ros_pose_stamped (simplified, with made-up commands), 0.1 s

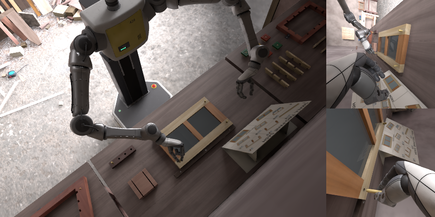R 736 -170 76, 71 -28 -64, 41 91 5, 0, tips 17 41 134, 17 60 136, 7 49 68, -11 47 61. L 719 336 174, 66 -24 -71, 34 94 0, 30, tips 15 -27 134, 25 -73 135, 6 -74 135, -11 -74 131. Base. Camera 1029 -380 1388, -40 23 -89, 62 78 -8
right_pose: {position: {x: 0.7363, y: -0.1703, z: 0.0755}, orientation: {x: 0.200, y: 0.884, z: -0.066, w: 0.417}}
right_gripper: {position: 0.0000}
right_thumb: {thumb_x: 0.0169, thumb_y: 0.0407, thumb_z: 0.1342}
right_index: {index_x: 0.0173, index_y: 0.0603, index_z: 0.1356}
right_middle: {middle_x: 0.0069, middle_y: 0.0489, middle_z: 0.0682}
right_ring: {ring_x: -0.0110, ring_y: 0.0465, ring_z: 0.0606}
left_pose: {position: {x: 0.7191, y: 0.3359, z: 0.1743}, orientation: {x: 0.157, y: 0.911, z: -0.066, w: 0.375}}
left_gripper: {position: 0.0304}
left_thumb: {thumb_x: 0.0147, thumb_y: -0.0272, thumb_z: 0.1339}
left_index: {index_x: 0.0248, index_y: -0.0735, index_z: 0.1353}
left_middle: {middle_x: 0.0061, middle_y: -0.0741, middle_z: 0.1352}
left_ring: {ring_x: -0.0112, ring_y: -0.0745, ring_z: 0.1314}
base: {forward: 0.0000, left: 0.0000, turn_left: 0.000}

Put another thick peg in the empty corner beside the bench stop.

right_pose: {position: {x: 0.7361, y: -0.1712, z: 0.0666}, orientation: {x: 0.205, y: 0.883, z: -0.055, w: 0.418}}
right_thumb: {thumb_x: 0.0160, thumb_y: 0.0569, thumb_z: 0.1290}
right_index: {index_x: 0.0203, index_y: 0.0451, index_z: 0.1293}
right_middle: {middle_x: 0.0069, middle_y: 0.0489, middle_z: 0.0681}
right_ring: {ring_x: -0.0110, ring_y: 0.0466, ring_z: 0.0606}
left_pose: {position: {x: 0.7192, y: 0.3357, z: 0.1743}, orientation: {x: 0.157, y: 0.911, z: -0.065, w: 0.375}}
left_gripper: {position: 0.0307}
left_thumb: {thumb_x: 0.0144, thumb_y: -0.0265, thumb_z: 0.1341}
left_index: {index_x: 0.0247, index_y: -0.0730, index_z: 0.1355}
left_middle: {middle_x: 0.0061, middle_y: -0.0740, middle_z: 0.1352}
left_ring: {ring_x: -0.0113, ring_y: -0.0747, ring_z: 0.1314}
base: {forward: 0.0001, left: 0.0000, turn_left: 0.000}
